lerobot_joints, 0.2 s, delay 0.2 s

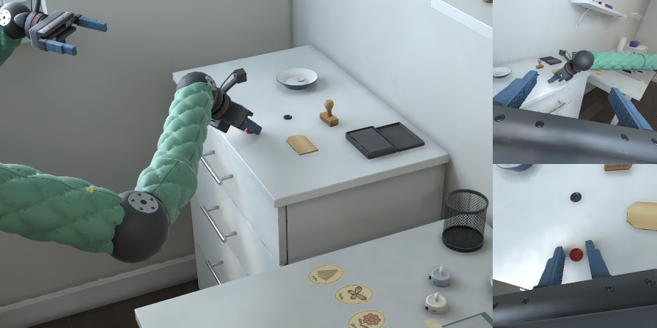R joints 65 18 -77 84 32 -59 -129, 952 110 16, 67 27 -69, 37 -93 0, 33. L joints 1 31 16 131 -94 58 -36, 640 316 223, 66 -75 -7, -75 -65 -9, 110. Torso joints 649. Camera 351 -1475 928, 30 80 -51, 93 -37 -5
{"right_j1.pos": 64.9, "right_j2.pos": 18.2, "right_j3.pos": -77.0, "right_j4.pos": 84.5, "right_j5.pos": 31.6, "right_j6.pos": -58.7, "right_j7.pos": -129.3, "right_grip.pos": 30, "left_j1.pos": 1.4, "left_j2.pos": 30.6, "left_j3.pos": 16.0, "left_j4.pos": 131.0, "left_j5.pos": -94.0, "left_j6.pos": 57.5, "left_j7.pos": -36.3, "left_grip.pos": 100, "t1.pos": 648.9}

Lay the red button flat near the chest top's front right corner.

{"right_j1.pos": 64.8, "right_j2.pos": 18.2, "right_j3.pos": -77.0, "right_j4.pos": 84.4, "right_j5.pos": 31.4, "right_j6.pos": -58.5, "right_j7.pos": -129.2, "right_grip.pos": 27, "left_j1.pos": 1.5, "left_j2.pos": 30.6, "left_j3.pos": 16.0, "left_j4.pos": 131.0, "left_j5.pos": -94.0, "left_j6.pos": 57.5, "left_j7.pos": -36.3, "left_grip.pos": 100, "t1.pos": 648.6}
